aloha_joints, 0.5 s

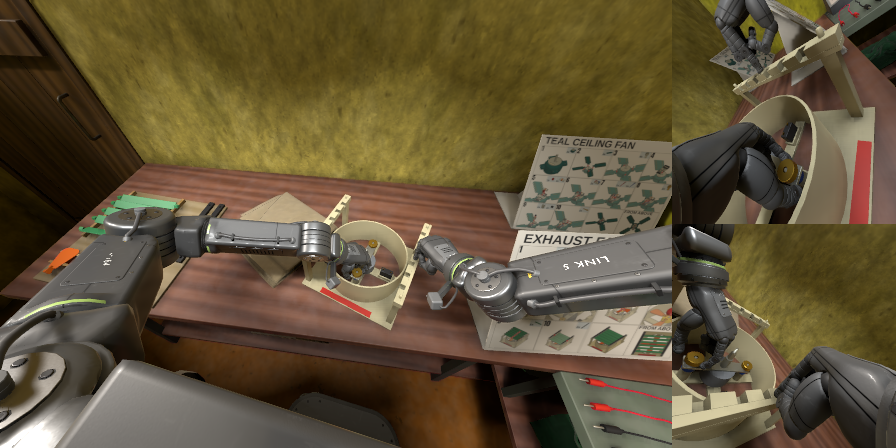R joints -65 145 30 131 -8 -49 126, 467 -92 947, 30 18 -94, 82 45 35, 0, tips 18 37 68, 14 43 105, 5 37 63, -9 34 55, -19 32 50. L joints 63 43 -91 114 45 -46 30, 445 45 860, 1 -2 -100, -61 79 -2, 20, tips 12 -17 105, 13 -62 105, 5 -37 62, -8 -33 55, -18 -33 50. Torso joints 748. Base. Head 14 49. Camera 126 20 1415, 64 16 -75, 24 -97 0
[1.095, 0.749, -1.590, 1.991, 0.787, -0.800, 0.526, 0.25, 0.012, -0.017, 0.105, 0.013, -0.062, 0.105, 0.005, -0.037, 0.062, -0.008, -0.033, 0.055, -0.018, -0.033, 0.050, -1.136, 2.533, 0.528, 2.286, -0.148, -0.847, 2.207, 0.00, 0.018, 0.037, 0.068, 0.014, 0.043, 0.105, 0.005, 0.037, 0.063, -0.009, 0.034, 0.055, -0.019, 0.032, 0.050, 0.748, 0.000, 0.000, 0.000, 0.247, 0.850]

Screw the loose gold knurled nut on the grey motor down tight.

[0.914, 0.657, -1.451, 2.073, 0.359, -1.227, 1.140, 0.07, 0.013, -0.030, 0.103, 0.013, -0.051, 0.103, 0.005, -0.037, 0.062, -0.008, -0.033, 0.055, -0.018, -0.033, 0.049, -1.153, 2.542, 0.526, 2.270, -0.146, -0.842, 2.208, 0.00, 0.018, 0.037, 0.068, 0.014, 0.043, 0.105, 0.005, 0.037, 0.063, -0.008, 0.034, 0.056, -0.019, 0.032, 0.051, 0.747, 0.000, 0.000, 0.000, 0.247, 0.850]
